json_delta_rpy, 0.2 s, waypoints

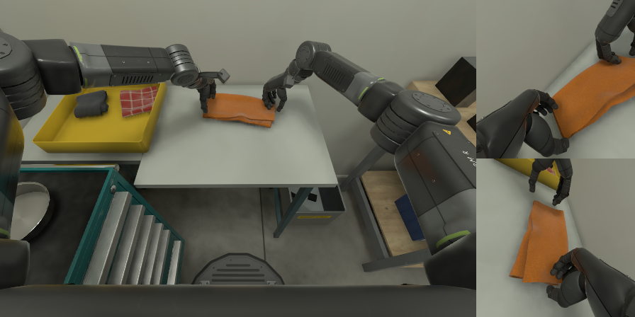R 641 -130 26, -8 -11 -99, 57 81 -14, 20, tips 15 29 124, 21 64 125, 4 64 125, -12 65 122, -28 67 110. L 624 103 62, 0 0 -100, -98 20 0, 60, tips 15 -9 124, 21 -84 125, 4 -84 125, -12 -85 122, -28 -87 110. Base. Head 0 55. Camera 73 0 533, 56 0 -83, 0 -100 0

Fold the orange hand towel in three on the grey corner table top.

{"right": {"position": {"x": -0.3, "y": -0.2, "z": -1.2}, "rotation": {"roll": 0.0, "pitch": 0.1, "yaw": 0.0}, "grip": 0.22, "thumb": {"thumb_x": 0.1, "thumb_y": -0.2, "thumb_z": 0.0}, "index": {"index_x": 0.0, "index_y": 1.1, "index_z": 0.3}, "middle": {"middle_x": 0.0, "middle_y": 0.5, "middle_z": 0.9}, "ring": {"ring_x": 0.0, "ring_y": 0.2, "ring_z": 0.0}, "little": {"little_x": 0.1, "little_y": -0.2, "little_z": 0.0}}, "left": {"position": {"x": 0.0, "y": -0.3, "z": -1.7}, "rotation": {"roll": 0.1, "pitch": -0.1, "yaw": 0.0}, "thumb": {"thumb_x": 0.1, "thumb_y": 0.0, "thumb_z": 0.0}, "index": {"index_x": 0.0, "index_y": -0.2, "index_z": 0.0}, "middle": {"middle_x": 0.0, "middle_y": -0.2, "middle_z": 0.0}, "ring": {"ring_x": 0.0, "ring_y": -0.2, "ring_z": 0.0}, "little": {"little_x": 0.1, "little_y": 0.3, "little_z": -0.2}}, "base": {"forward": 0.1, "left": 0.0, "turn_left": 0.0}}
